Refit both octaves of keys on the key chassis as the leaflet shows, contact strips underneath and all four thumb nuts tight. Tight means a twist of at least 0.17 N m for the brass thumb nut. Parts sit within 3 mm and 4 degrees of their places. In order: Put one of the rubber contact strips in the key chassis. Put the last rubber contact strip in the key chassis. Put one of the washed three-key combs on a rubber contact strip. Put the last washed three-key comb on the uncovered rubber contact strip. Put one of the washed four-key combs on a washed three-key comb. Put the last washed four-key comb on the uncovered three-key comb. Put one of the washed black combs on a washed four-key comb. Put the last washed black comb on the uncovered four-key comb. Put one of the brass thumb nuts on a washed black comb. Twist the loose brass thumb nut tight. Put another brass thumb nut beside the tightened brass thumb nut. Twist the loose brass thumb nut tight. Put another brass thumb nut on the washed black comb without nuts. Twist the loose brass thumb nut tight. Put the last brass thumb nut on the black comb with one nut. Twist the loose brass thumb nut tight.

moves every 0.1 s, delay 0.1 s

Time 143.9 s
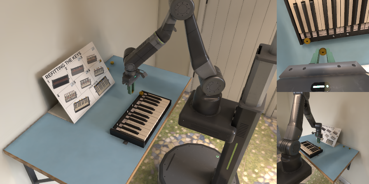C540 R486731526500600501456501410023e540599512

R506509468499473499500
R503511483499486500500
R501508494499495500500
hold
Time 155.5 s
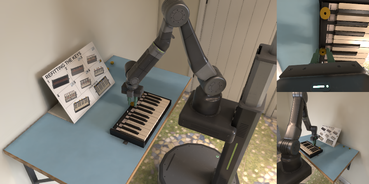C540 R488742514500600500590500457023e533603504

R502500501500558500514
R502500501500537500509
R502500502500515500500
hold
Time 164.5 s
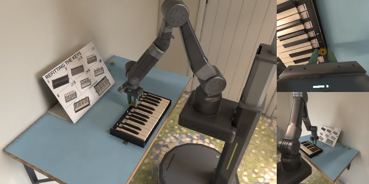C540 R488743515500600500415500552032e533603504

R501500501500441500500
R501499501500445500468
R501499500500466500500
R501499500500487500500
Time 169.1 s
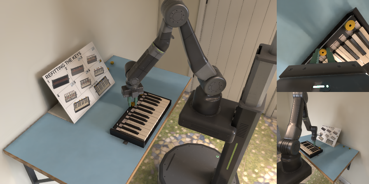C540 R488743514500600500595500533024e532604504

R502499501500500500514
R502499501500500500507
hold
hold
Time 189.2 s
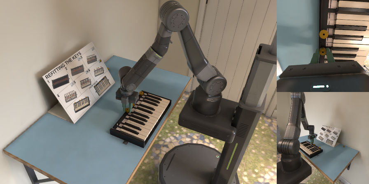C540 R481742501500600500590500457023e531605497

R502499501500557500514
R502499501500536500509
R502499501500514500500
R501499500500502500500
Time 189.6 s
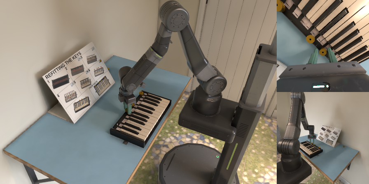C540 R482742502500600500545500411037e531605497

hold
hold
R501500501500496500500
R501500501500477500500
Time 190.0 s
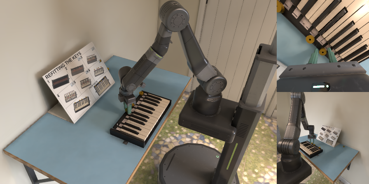C540 R482742501500600500545500411032e531605497

R501499500500456500500
R501499500500446500500
R501499500500444500500
R501500501499444500500
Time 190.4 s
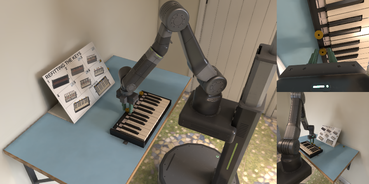C540 R482742501500600500589500454032e531605497

R501499501499444500500
R501499501500444500500
R501499500500444500500
R501500500500444500500
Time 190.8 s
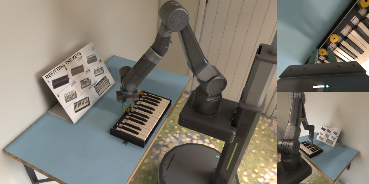C540 R482742502500600500594500535032e531605497

R501500500500444500500
R501499500500443500500
R501499501500443500500
R501499501500444500500
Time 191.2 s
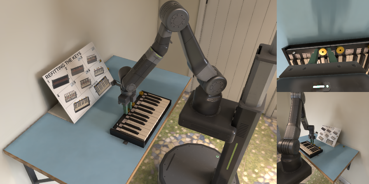C540 R482742501500600500537500593032e531605497

R501499501500444500500
R501499500500444500500
R501500500500444500500
R501500500500444500500
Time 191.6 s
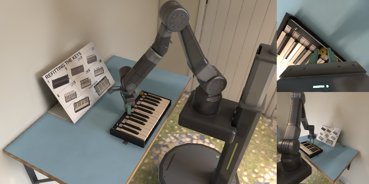C540 R482742501500600500457500590032e531605497

R501499501500444500500
R501499501500444500500
R501499501500444500500
R501499500500444500500
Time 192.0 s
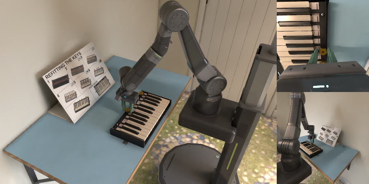C540 R482742502500600500404500529032e531605497

R501499500500444500500
R501500500500444500500
R501500501500443500500
R501499501500443500500
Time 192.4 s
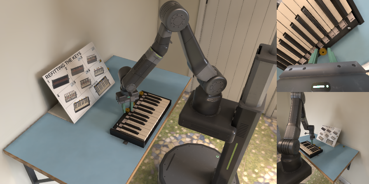C540 R482742501500600500414500449032e531605497

R501499501500448500469
R501499500500467500500
hold
hold
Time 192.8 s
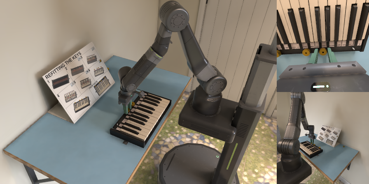C540 R482742501500600501458501409032e531605497

R501500501499500500500
hold
hold
hold
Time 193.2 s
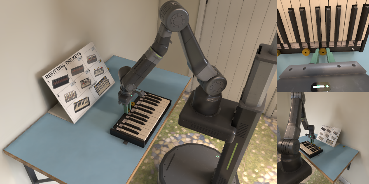C540 R482742501500600500459500409024e531605497

R501500501500525500500
R501500501500550500500
R501500501501560500500
R501500501501561500500
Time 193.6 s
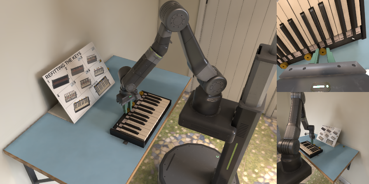C540 R482742501500600500422500437024e531605497

R501500501500561500500
R502500501500561500500
R502500501500561500500
R502500501500561500500
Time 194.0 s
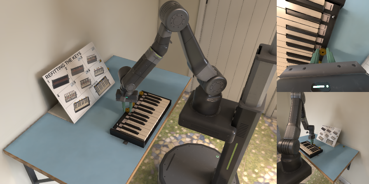C540 R481742501500600500402500522024e531605497

R502500501501561500500
R502500501500561500500
R502500501500561500500
R502500501500561500500
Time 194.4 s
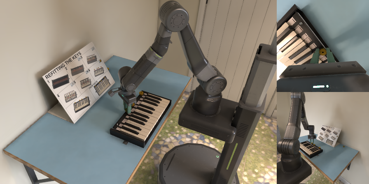C540 R481742501500600500456500590024e531605497

R502500501500561499500
R502500501500561500500
R502500501500561500500
R502500500500561500500
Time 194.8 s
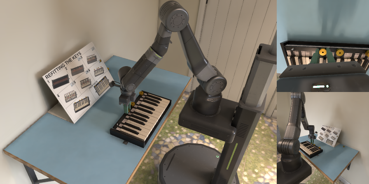C540 R481742502500600500543500590023e531605497

R502500500500561500500
R502500500500561500500
R502500500500561500500
R502500500500561500500
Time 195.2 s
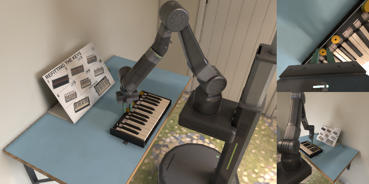C540 R481742502500600500597500522023e531605497

R502500500500561500500
R502500500500561500500
R502500500500561500500
R501500500500557500515
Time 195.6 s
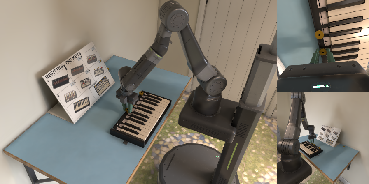C540 R482742502500600500578500438023e531605497

R501500500500536500508
hold
R501500500500502500500
hold
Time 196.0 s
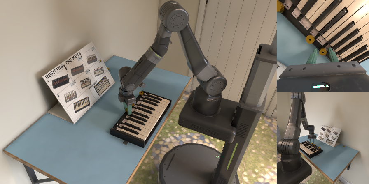C540 R482742501500600500545500411038e531605497

hold
R501499501500496500500
R501499501500476500500
R501499501500453500500
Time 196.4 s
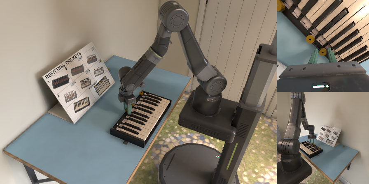C540 R482742501500600500550500413031e531605497

R501499500500442500500
R501500500500440500500
R501500500499440500500
R501499501499441500500
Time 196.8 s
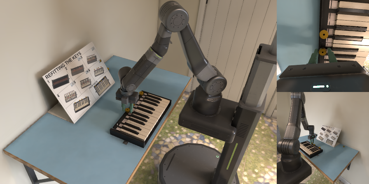C540 R482742501500600500598500479031e531605497

R501499501500441500500
R501499500500440500500
R501500500500440500500
R501499501499440500500
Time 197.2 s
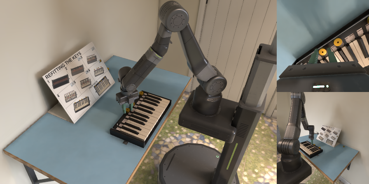C540 R482742501500600500578500562031e531605497

R501499501499440500500
R501499500500440500500
R501500500500440500500
R501500500500440500500
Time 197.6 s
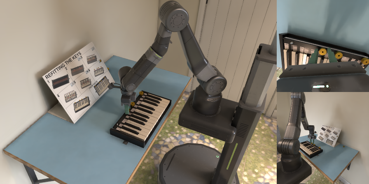C540 R482742501500600500501500600031e531605497

R501499501500441500500
R501499501500441500500
R501499501500440500500
R501500500500440500500
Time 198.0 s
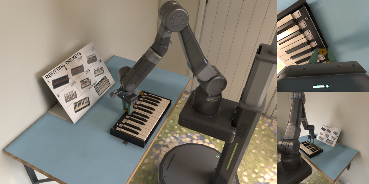C540 R482742502500600500424500565031e531605497

R501500500500440500500
R501499500500440500500
R501499501500440500500
R501499501499445500469
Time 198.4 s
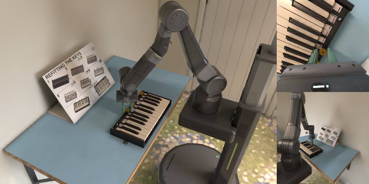C540 R482742501500600500402500482031e531605497

R501500501499465500500
R501499500500487500500
hold
hold
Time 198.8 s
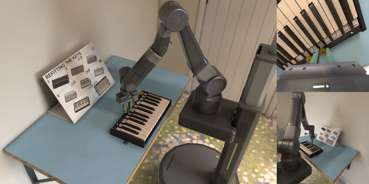C540 R481742501500600500418500443023e531606497

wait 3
R502499500500523500500
R502499500500546500500
R502499500500556500500
R502499500500557500500
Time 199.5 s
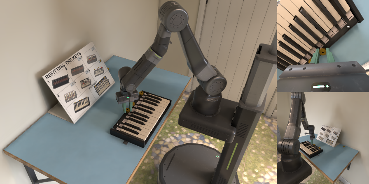C540 R481742502500600500404500472023e531606497

R502499500500557500500
R502499500500557500500
R502499500501557500500
R502499500501557500500
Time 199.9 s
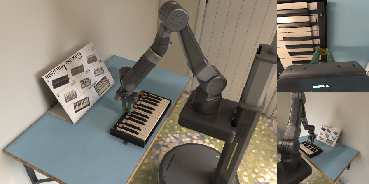C540 R482742501500600500414501551023e531606497

R502499500500556500500
R502499500500556500500
R502499500500557500500
R502499501500555500500
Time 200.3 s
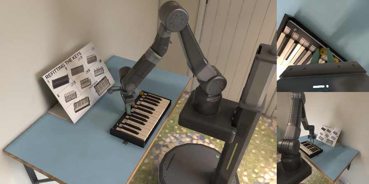C540 R482742501500600500479500598023e531606497

R502499501500544500500
R502499501501531500500
R502499501501521500500
R502499501500515500500
